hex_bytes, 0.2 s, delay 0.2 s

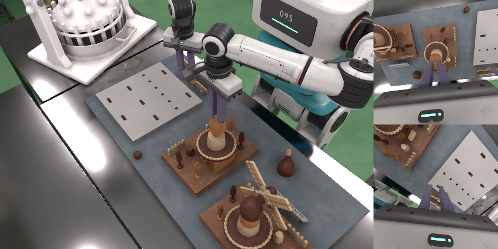R -48 816 913, 1 100 0, -92 1 39, 23. L 45 748 655, 1 100 0, -61 1 80, 16. Base. Camera 997, -5 77 64, 100 6 0

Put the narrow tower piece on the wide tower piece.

800800800800800800D18801803807800800800E79800800800
